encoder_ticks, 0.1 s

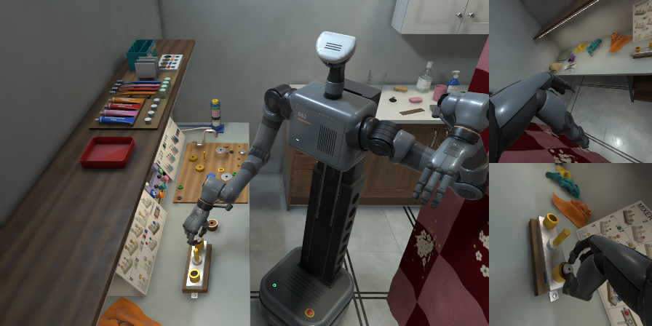R joints 4 14 -19 102 -1 -67 21, 564 -199 80, 2 -4 -100, 100 4 2, 8, tips 17 29 107, 25 64 109, 6 44 68, -13 42 61. L joints -24 67 89 135 107 -114 23, 266 441 545, 0 0 -100, -100 0 0, 96, tips 17 13 122, 29 -106 123, 6 -107 125, -18 -107 121. Torso joints 776. Base. Camera 1124 594 1158, -58 -56 -60, -69 72 0
2095,2202,1831,3213,2034,1291,2289,8,17,29,107,25,64,109,6,44,68,-13,42,61,1771,2815,3057,3589,3265,751,2314,96,17,13,122,29,-106,123,6,-107,125,-18,-107,121,776,0,0,2048

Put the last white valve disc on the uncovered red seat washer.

2094,2201,1830,3206,2032,1298,2290,5,18,31,106,26,62,108,6,44,68,-13,42,61,1771,2815,3057,3589,3265,751,2314,96,17,13,122,29,-106,123,6,-107,125,-18,-107,121,776,0,0,2048
